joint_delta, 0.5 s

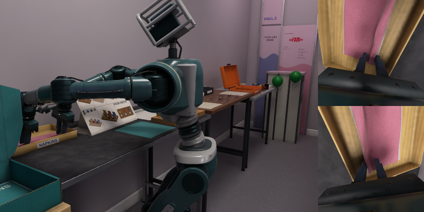R joints 92 2 -109 60 -93 71 -10, 588 -5 870, 24 -8 -97, 91 -31 25, 25. L joints 89 22 -104 55 -86 63 104, 655 170 871, 25 -10 -96, -91 32 -27, 25. Torso joints 365. Base. Camera -184 1163 1263, 22 -96 -19, -97 -23 0

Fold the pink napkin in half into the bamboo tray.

R524511509534507519516500 L525523502545499518520500 B500500500
